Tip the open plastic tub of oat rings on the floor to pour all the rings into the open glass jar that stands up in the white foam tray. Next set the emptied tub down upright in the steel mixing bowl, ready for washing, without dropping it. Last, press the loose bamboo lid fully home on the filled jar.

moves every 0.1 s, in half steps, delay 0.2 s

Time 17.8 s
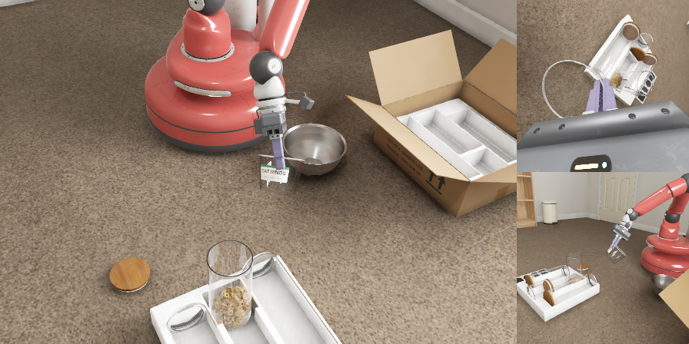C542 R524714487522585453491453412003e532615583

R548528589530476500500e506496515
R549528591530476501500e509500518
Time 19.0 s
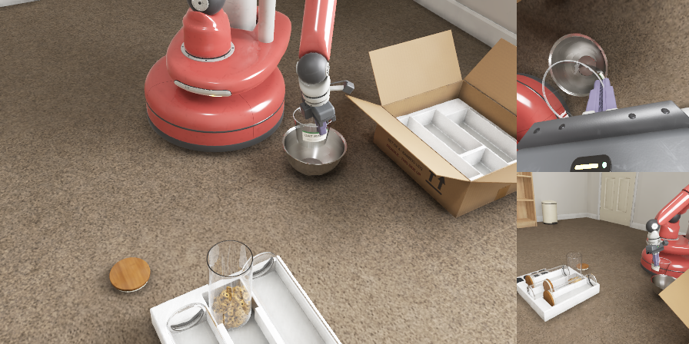C542 R555734547520596521539511409003e542618599

R517556539503494501500e523534504
R506540517e516528496
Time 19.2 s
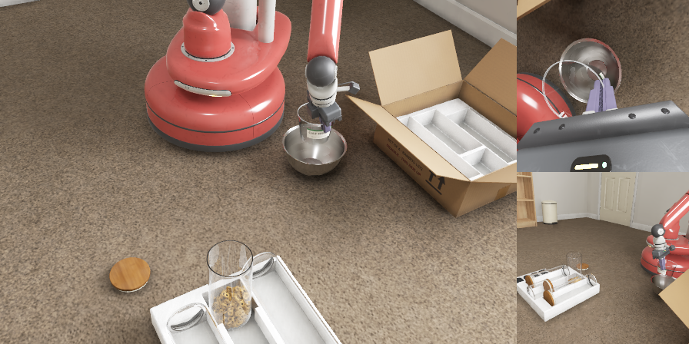C542 R558741555518595525543515411003e545621601

R501520502
hold
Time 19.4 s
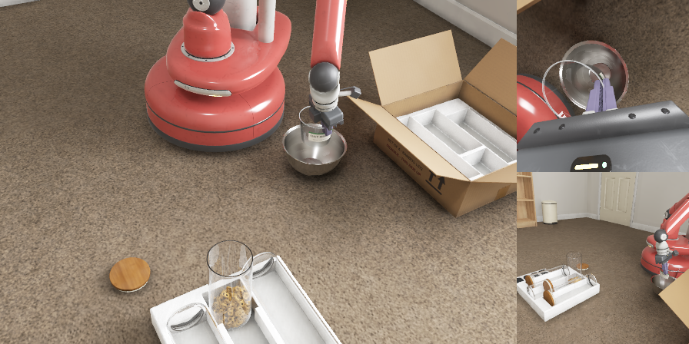C542 R559745557517595525544515412003e547624600

R500498500
hold
